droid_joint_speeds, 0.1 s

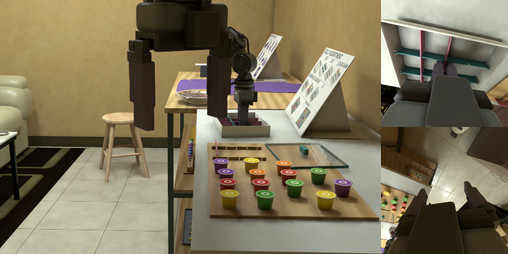R joints 82 25 -107 65 -69 2 131, 578 -213 278, 0 0 -100, 0 -100 0, 94. L joints -39 3 66 66 -50 -38 35, -123 549 22, 0 0 -100, 85 -52 0, 14. Torso joints 679. Base. Camera 1000 -517 389, -78 58 -24, 60 80 1

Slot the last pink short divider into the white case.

[0.00, 0.00, 0.00, 0.00, 0.00, 0.00, 0.00, 0.00, -0.08, -0.07, 0.08, 0.26, -0.20, -0.10, 0.16, 0.85, 0.001, 0.000, 0.000, 0.00]
